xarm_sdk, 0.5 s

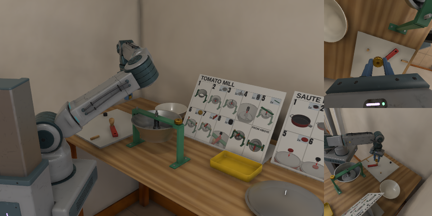R 523 -179 178, -1 0 -100, -97 25 1, 28. Camera -849 -505 656, 93 11 -36, 12 -99 0
arm.set_servo_cartesian([522.7, -178.6, 177.7, 179.7, -0.2, -104.5])
arm.set_gripper_position(219)

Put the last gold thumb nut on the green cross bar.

arm.set_servo_cartesian([423.7, -222.2, 234.2, 179.8, 0.0, -52.2])
arm.set_gripper_position(0)
